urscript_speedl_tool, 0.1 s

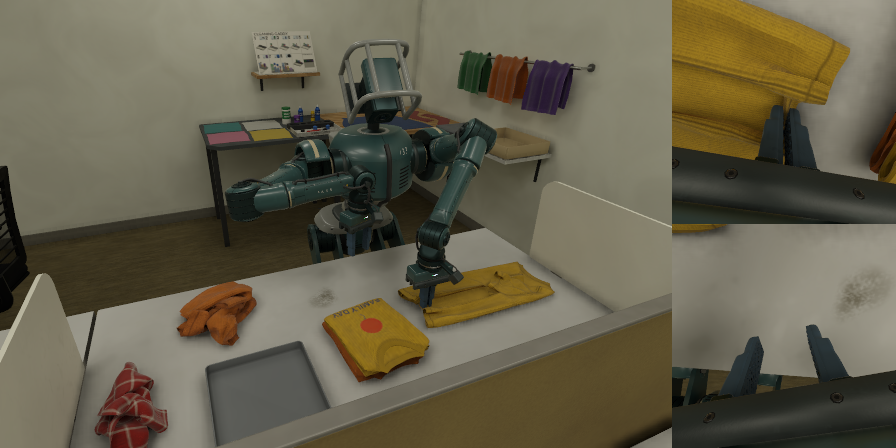R 62 586 988, -1 100 0, -76 -1 -65, 45. L 238 686 868, 1 100 1, -94 1 -35, 4. Base. Camera 706, 0 46 89, 100 0 0

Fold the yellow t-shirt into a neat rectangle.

speedl(in_tool([0.000, 0.000, 0.000, 0.00, 0.00, 0.00]), a=5) # right
rq_move(150) # right
speedl(in_tool([-0.003, -0.018, -0.118, -0.06, 0.00, 0.02]), a=5) # left
rq_move(247) # left
set_base([0.000, 0.000, 0.00])
